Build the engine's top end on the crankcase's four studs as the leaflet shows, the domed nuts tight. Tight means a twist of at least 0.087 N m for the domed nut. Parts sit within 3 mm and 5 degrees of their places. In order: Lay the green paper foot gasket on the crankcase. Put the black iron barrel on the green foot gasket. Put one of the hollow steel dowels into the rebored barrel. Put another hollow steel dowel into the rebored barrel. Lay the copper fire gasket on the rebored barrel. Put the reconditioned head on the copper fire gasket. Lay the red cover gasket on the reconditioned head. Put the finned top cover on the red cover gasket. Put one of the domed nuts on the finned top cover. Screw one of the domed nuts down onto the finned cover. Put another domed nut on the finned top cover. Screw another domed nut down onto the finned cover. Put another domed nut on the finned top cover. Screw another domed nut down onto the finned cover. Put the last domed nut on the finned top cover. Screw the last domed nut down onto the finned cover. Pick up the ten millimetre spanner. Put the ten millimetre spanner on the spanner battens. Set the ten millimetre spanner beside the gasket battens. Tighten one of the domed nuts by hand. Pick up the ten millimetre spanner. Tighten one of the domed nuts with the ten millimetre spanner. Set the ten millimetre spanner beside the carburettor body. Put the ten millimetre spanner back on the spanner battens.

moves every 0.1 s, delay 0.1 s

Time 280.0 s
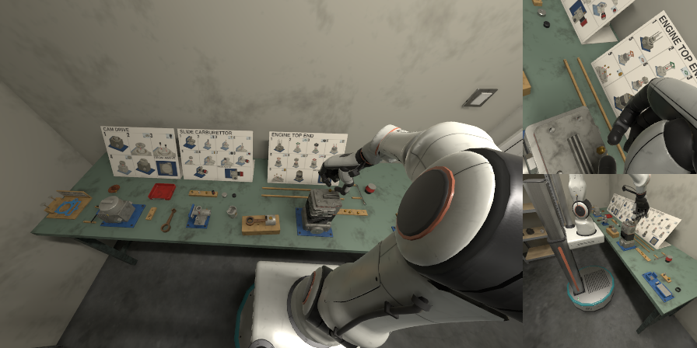C550 R574646357513598482448522582006t524547654i525587656m509561605r486557593l469556584e543530263 E503549

R500499499500501501500t500501500
R499501499500510500500
R497503500500522500500
R497503499500528500500
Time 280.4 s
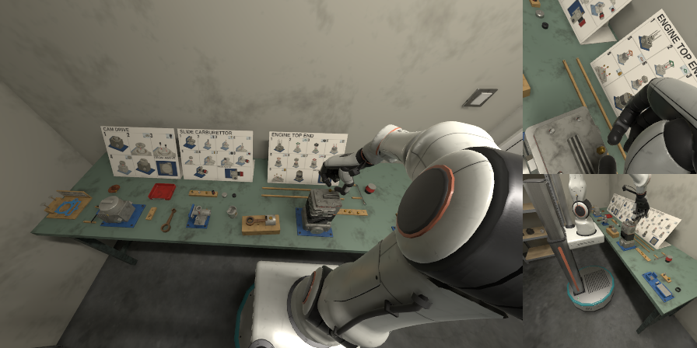C550 R573646357511598481452522585005t524547654i525587656m509561605r486557593l469556584e543530263 E503549

R499503499500531499500t500504499i500496499m500500498r500501498l501500498
R500502499501531499500t501507497i501493497m500500495r500500496l501501496
R501501498501529499500t501507497i501493497r500500496
R501501498501527499500t500498501i500501501m500500503r500500502l500499502
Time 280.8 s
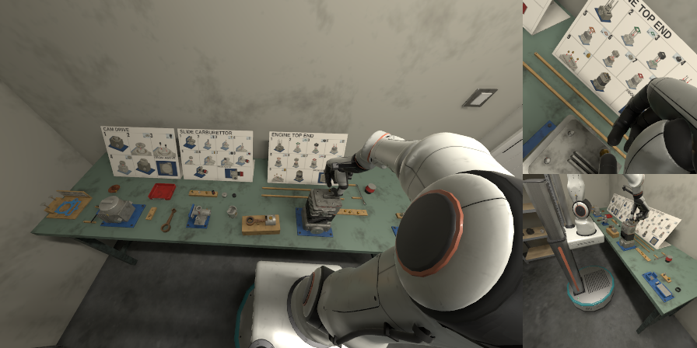C550 R572648357501597478494522597000t524551653i526584655m509561603r486557592l470556582e540530257 E503549

R500504499500517499500m500500503r500500503
R500507500m500500503
R500507500m500501502r500500501
Rr500500501
